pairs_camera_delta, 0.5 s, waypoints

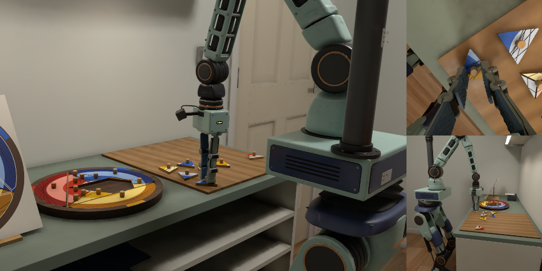R 13 104 1216, -4 97 23, -49 -22 85, 24. Base. Camera 410, 4 -97 -22

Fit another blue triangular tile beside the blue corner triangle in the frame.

position x=+0 y=+0 z=+0 rotation rx=+0.0 ry=+0.0 rz=+0.0 grip=-17 | base forward=+0 left=+0 turn_left=+0.0
